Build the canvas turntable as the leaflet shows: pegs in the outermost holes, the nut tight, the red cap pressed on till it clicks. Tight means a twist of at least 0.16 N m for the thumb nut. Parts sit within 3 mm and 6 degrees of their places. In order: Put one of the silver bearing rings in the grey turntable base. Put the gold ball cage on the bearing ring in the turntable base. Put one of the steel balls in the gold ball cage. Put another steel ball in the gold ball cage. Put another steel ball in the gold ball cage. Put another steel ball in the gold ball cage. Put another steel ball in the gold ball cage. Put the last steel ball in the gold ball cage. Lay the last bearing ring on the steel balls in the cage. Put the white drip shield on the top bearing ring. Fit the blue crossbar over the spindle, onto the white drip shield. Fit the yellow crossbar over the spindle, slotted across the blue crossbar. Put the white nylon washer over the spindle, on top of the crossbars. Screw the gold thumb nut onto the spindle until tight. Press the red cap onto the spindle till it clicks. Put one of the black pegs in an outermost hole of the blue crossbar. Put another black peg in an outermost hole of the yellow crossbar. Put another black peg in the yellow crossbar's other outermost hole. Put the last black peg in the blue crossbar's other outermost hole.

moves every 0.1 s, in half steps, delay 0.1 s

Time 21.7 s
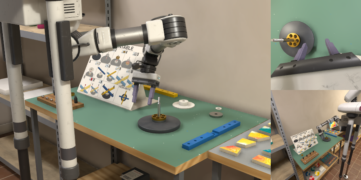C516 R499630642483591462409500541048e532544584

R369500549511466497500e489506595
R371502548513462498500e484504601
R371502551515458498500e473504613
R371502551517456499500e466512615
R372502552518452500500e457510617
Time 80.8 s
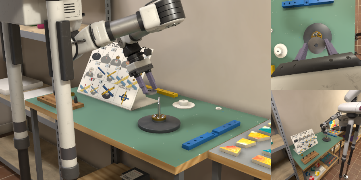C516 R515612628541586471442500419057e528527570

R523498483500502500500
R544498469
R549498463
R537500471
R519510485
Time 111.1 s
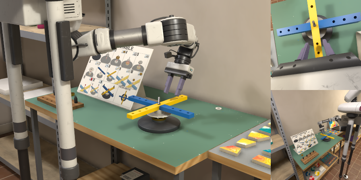C516 R538616636467586462424500565046e532543575

R566496543500418497500e492478584
R560512535500414497500e492490560
R554522530500414497500e495502539
R554524527499414499500e496502526
R555526528500414500500e497500516
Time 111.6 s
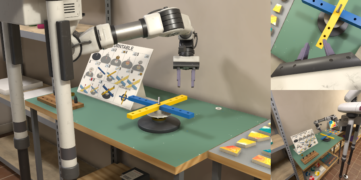C516 R555615647501587450400500497046e530539594

R558528531500414500500e499502507
R561532534501414499500e503510497
R564534536501416499500e505518491
R569538537501416499500e506520487
R572538540501416499500e505514483
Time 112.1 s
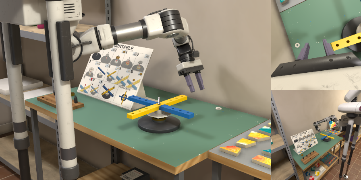C516 R568621655531587461423499436046e530541595

R576542541501414499500e506520481
R579544544501416499500e506526484
R574542540501424499500
R564536536501434499500
R548528527501452499500
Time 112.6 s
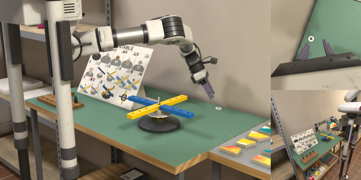C516 R589632666549587493488499401046e532548591

R532518518501470499500
R515510508501486499500
hold
hold
hold
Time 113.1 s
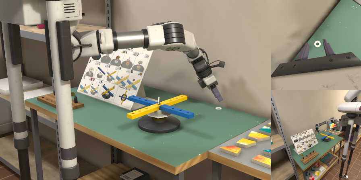C516 R594636670550587503507499400046e532551591

hold
hold
R504526498501500501500
R508550497
R507558498e498530509
R504542501
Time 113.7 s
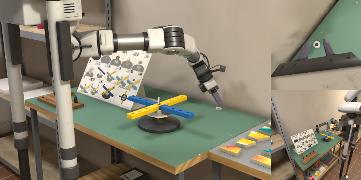C516 R595643669549587504507500400046e532556592

R500522500
hold
R500500500
R500500500500500500469
hold
hold
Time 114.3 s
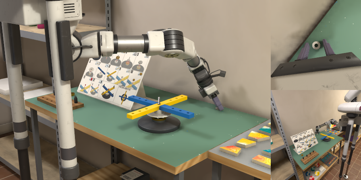C516 R595646669549587504507500400046e532557593

hold
hold
hold
R500500500500500500497
hold
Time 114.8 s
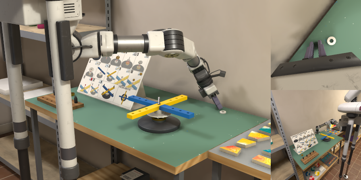C516 R595646669549587504507500400013e532557593

hold
hold
R500484500
R500468497500504500533
R498466485500516500500
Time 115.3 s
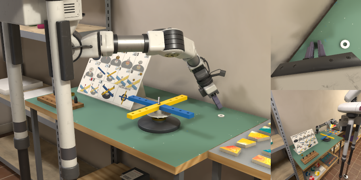C516 R595643669549587503506500400013e532555592

R496478469500532500500
R493486454500550500500e499484504
R491486444500564500500
R490484437500572500500
R488484435500572500500
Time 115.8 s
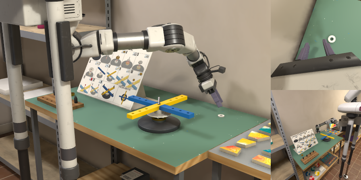C516 R593638658547587482463501407046e532552592

R488486441499564501500
R492490452499554501500e497496506
R494492468499538501500
R496494480500524500500
R498498490
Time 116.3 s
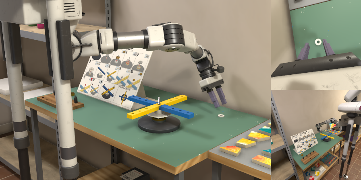C516 R591636647536587465430500428046e532552593

hold
hold
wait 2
R504526493
R508550485497500500500
R508558485
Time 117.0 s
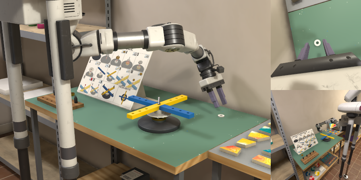C516 R592637646535587465428501430046e532553593

R504542493
R501522496
hold
hold
R500500500500500500469
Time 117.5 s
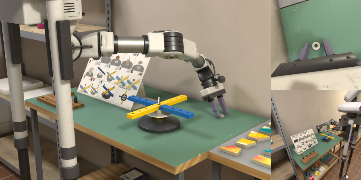C516 R593646644535586464428499430046e532559593

hold
R500500500
hold
hold
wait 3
R497474500
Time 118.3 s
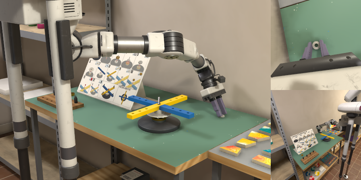C516 R593646644535586464428499430026e532559593

R491448498e502460483
R467428492500498500500e504440466
R437430484500496500500e501430448
R408436477500494500500e500432438
R392442473500494503500e494432438
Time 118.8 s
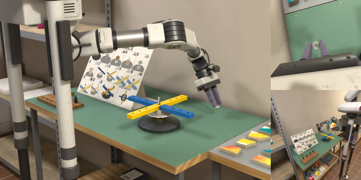C516 R582631641537586465430501428026e532545584

R384446471500494503500
R381448471499494501500
R379450470499494501500
R378452471499492501500e484450461
R377458470499492501500e489476455
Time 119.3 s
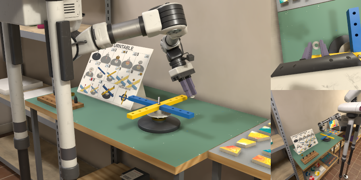C516 R553618634539586468435501424026e529531570

R377460470499492501500e492490461
R381464471500494503500e491490471
R388466472499494501500e491476484
R405480477499494501500e493482496
R430494482
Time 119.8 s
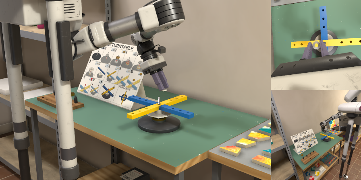C516 R525609626541586470441501419026e527526564

R458514489
R481522497499500501500
R494520500
hold
hold
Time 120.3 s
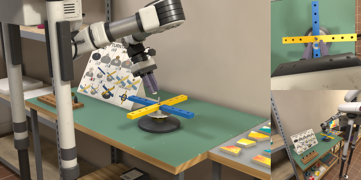C516 R519612625540586470441499419026e528528565

hold
hold
R515500489
R527500479503500500500
R530500476
R522502482
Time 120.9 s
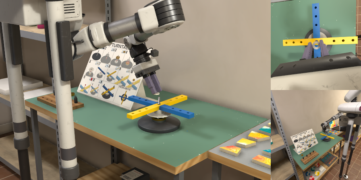C516 R523612622540587471441500419026e527528560

R512510492
R504522498
R500528500
R500528500
R500528500e505510512
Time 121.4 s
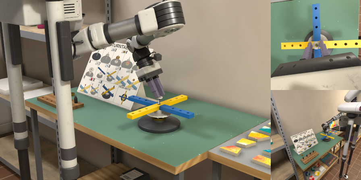C516 R525617621540587471441500419026e527531559

R499528501
R500524500500498500500
R500520500500500500515
R500512500500500500514
hold
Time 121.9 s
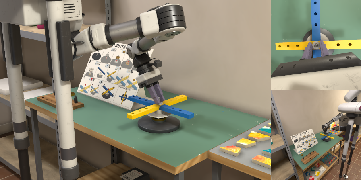C516 R525623621541587471441500419026e529533561

hold
hold
hold
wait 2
R481482512
R463464526500500503500
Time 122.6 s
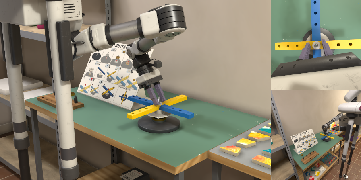C516 R524622622540587471441500419040e529533562

R444454541509504511500
R439456544515508519500
R448468537515510522500
R466484526514508518500
R484496512
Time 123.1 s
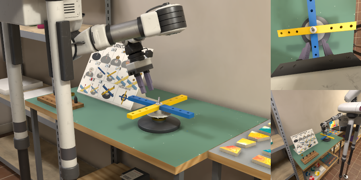C516 R512613630529593477437500422040e529533564

R493498505
R499500501
hold
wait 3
B500502500
B500506500
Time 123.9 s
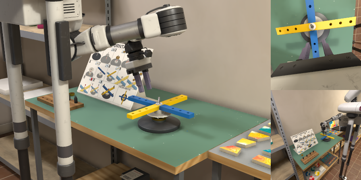C516 R510613631526594479436501423040e529534563

B500510500
B501515500
B501519500
B502524500
B502527500
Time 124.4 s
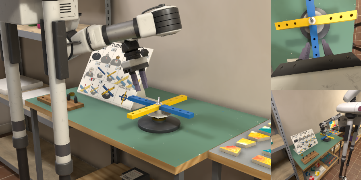C516 R506613636526594479436500423040e525534568

B502531500
B502534500
B502537500
B502540500
B502542500
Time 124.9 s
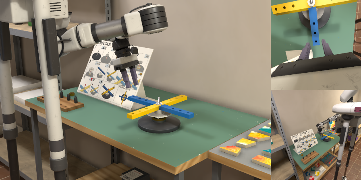C516 R494613651526594479437500423040e513534583

B503544500
B503545500
B503547500
B503548500
B503548500
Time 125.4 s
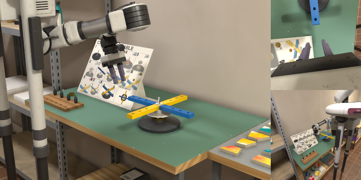C516 R479613668526594479436501423040e498534600

B503548500
B503548500
B503547500
B503545500
B502543500
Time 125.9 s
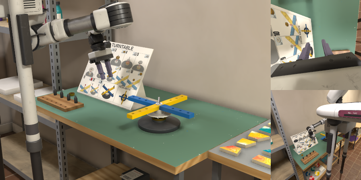C516 R464613687526594479437500423040e483534619

B502541500
B502539500
B503536500
B502533500
B502529500
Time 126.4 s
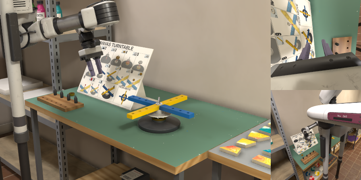C516 R452613701526594479437500423040e471534633

B501525500
B501521500
B501517500
B501513500
B501509500
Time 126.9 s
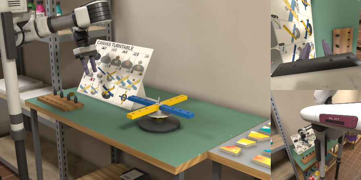C516 R445613709526594479436500423040e464534641

hold
hold
hold
hold
hold
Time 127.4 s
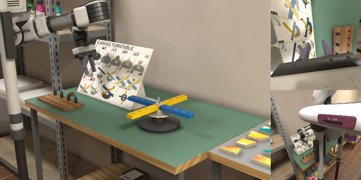C516 R445613710526594479436501423040e464534642

R482514511503498505506
R464530522506494511500
R442548534512490516500
R429560543515490519500
R418566550517488523500e513566536
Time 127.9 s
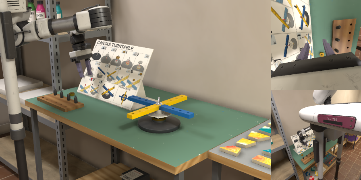C516 R435621716518598487441500420046e466543646

R416568551517488523500e511568539
R424560545515488522500e507564534
R438550536514490518500
R457534526508494512500
R474522517506496508500
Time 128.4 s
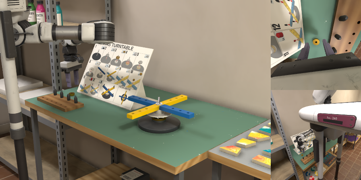C516 R418635726502600499448500415046e467558654

R488510508
R496502502501500501500
hold
hold
hold
R503526500500504500500
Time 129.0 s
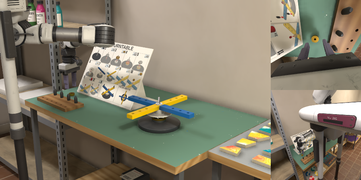C516 R416636727500600500449500414046e467559655

R504550501500508500500
R503556503
R501540501
R500520500500502500500
R500506500
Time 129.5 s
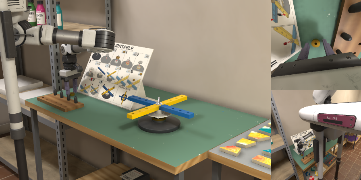C516 R417646727500600500446500416046e467566656

hold
R500500500500500500470
hold
R500502500
hold
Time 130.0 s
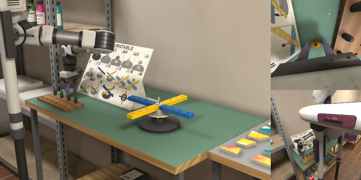C516 R417646727500600500445500417030e467566656

hold
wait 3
R501478499
R507454493500498500500
R527446473500494500500e502454453
R547458451500492500500e496452421
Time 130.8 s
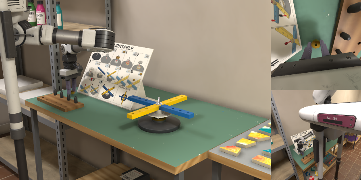C516 R418640726500600500446500416028e467561652

R568468427500488500500e484450386
R580470414500486500500e472450364
R587472406500484500500e457450362
R588472405500484500500
R590474406499484499500
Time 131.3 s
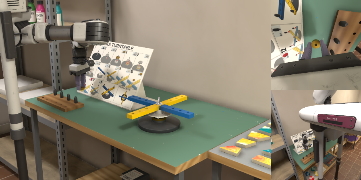C516 R436632707500600500456500410028e459549620

R590474406499484499500
R590474406500486500500e431464406
R590476403500486500500e430470416
R590476403499488499500e435476431
R588478405499488499500e440484441
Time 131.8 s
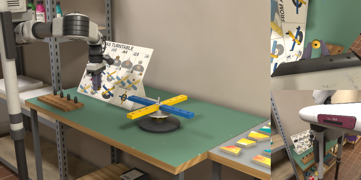C516 R458626683499600500468500405028e442541596

R590478406499488499500e448486453
R590478406500488500500e454490461
R591480405500490500500e461496468
R590480403499490499500e469500475
R590480403499490499500e478500483
